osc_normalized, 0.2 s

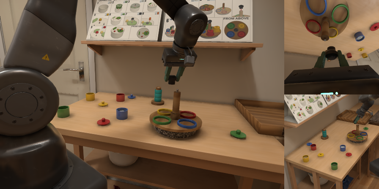R 552 -62 1069, 35 41 -84, -76 65 0, 36. Base. Camera -36 -376 1168, 76 60 -25, 62 -78 3

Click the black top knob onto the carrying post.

[-0.015, -0.127, -0.015, 0.000, 0.000, 0.000, 0.54, 0.000, 0.000, 0.000]
